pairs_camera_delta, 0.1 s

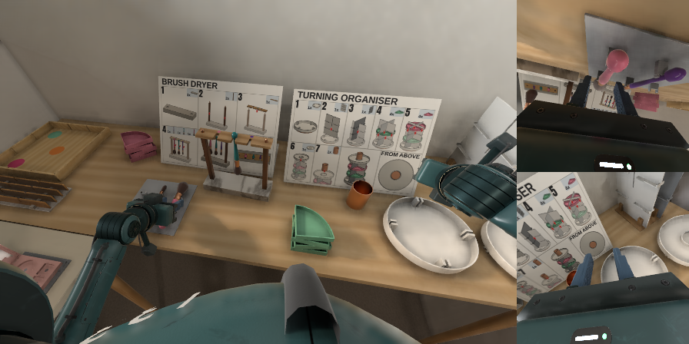R 405 8 499, 45 -9 89, 83 41 -38, 37. L -256 91 658, 13 -11 98, -99 -12 12, 42. Base. Head 10 46. Camera 576, 0 -70 -72

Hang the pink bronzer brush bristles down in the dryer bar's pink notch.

R: position x=+0 y=+0 z=+0 | L: position x=+1 y=+4 z=+12 | base forward=+0 left=+0 turn_left=+0.0 | head pan=-0.2 tilt=-0.1
